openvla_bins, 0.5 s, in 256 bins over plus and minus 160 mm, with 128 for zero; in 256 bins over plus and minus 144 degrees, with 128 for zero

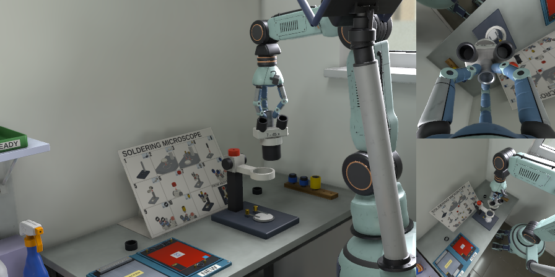R 189 -76 1625, 6 98 21, -94 -2 35, 24, tips 0 -18 145, 17 11 146, -19 11 146. Base. Camera 673, -4 -97 -24

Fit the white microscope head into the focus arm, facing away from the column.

107 130 104 127 106 123 40 128 128 128 128 128 128 128 128 128 128 128 128
